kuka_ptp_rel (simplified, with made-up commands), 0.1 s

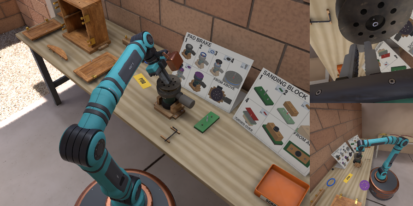R joints -18 -19 111 -30 89 101, 471 19 233, 15 -48 -86, 98 17 8, 12. Base. Camera -327 -559 1084, 54 45 -71, 60 -80 -5

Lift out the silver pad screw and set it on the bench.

PTP_REL {A1 -0.28, A2 0.36, A3 0.43, A4 -0.51, A5 -0.76, A6 -1.00}
